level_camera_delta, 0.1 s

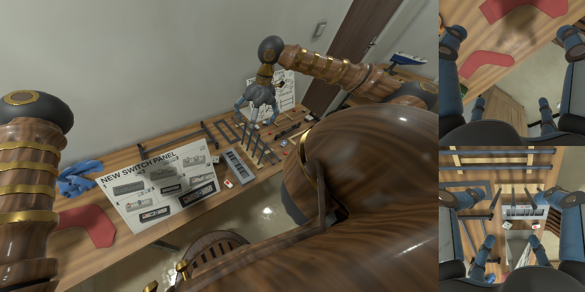R 163 460 534, -1 100 0, -29 0 -96, 124, tips 0 -77 179, 67 0 179, 0 67 179, -67 0 179. L -712 405 -5, 0 100 0, 85 0 53, 195, tips 0 110 179, 110 0 179, 0 -110 179, -110 0 179. Base. Head -32 51. Camera 1537, 0 78 62, 100 0 0

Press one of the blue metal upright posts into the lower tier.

R504514499500499499481t500509500i488500500m500488500r512500500 L500500500 B500500500
